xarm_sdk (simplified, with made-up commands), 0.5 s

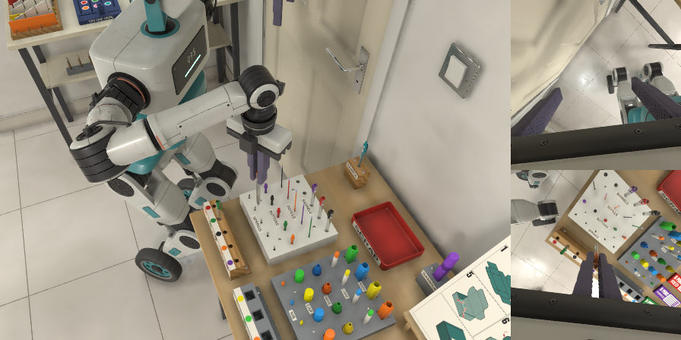R 434 -283 230, 0 0 -100, 96 -29 0, 9. L 316 307 284, 0 0 -100, 0 -100 0, 128. Base. Camera 618 -839 988, -20 59 -78, 95 33 0
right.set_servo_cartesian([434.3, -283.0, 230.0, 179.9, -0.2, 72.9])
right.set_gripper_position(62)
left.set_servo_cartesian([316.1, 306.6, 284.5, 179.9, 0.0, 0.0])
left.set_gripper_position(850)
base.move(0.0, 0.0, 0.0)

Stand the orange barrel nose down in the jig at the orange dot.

right.set_servo_cartesian([388.5, -360.6, 191.5, 179.9, 0.1, 51.8])
right.set_gripper_position(2)
left.set_servo_cartesian([316.1, 306.5, 284.6, 180.0, 0.0, 0.0])
base.move(0.0, 0.1, 0.0)
